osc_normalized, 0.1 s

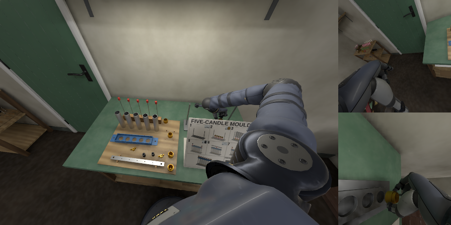R 323 -629 70, -50 -10 -86, 21 -98 -1, 16, tips 15 25 124, 15 68 125, 6 45 63, -10 42 56, -22 41 51. L 391 469 463, 0 0 -100, -100 0 0, 72, tips 15 12 123, 16 -105 124, 6 -43 74, -10 -40 66, -22 -39 60. Base. Head -35 47. Camera 116 -46 690, 56 -39 -73, -57 -82 0

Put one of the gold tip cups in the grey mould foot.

[-0.002, 0.001, -0.037, 0.000, 0.000, 0.000, 0.98, 0.000, 0.000, 0.000, 0.000, 0.000, 0.000, 0.000, 0.000, 0.000, 0.000, 0.000, 0.000, 0.000, 0.000, 0.000, 0.000, 0.000, 0.000, 0.000, 0.000, 0.000, -0.49, 0.000, 0.000, 0.000, 0.000, 0.000, 0.000, 0.000, 0.000, 0.000, 0.000, 0.000, 0.000, 0.000, 0.000, 0.000, 0.000, 0.000, 0.000, 0.000, 0.000]
